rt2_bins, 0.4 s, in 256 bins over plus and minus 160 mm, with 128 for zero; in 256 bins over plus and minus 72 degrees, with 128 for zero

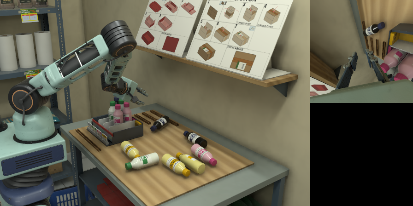R 583 178 190, 78 35 -52, -54 -2 -84, 32. Base. Camera -231 -1136 726, 53 78 -34, 83 -56 -1

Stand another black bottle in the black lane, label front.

0 137 110 92 156 170 88 196 128 128 128
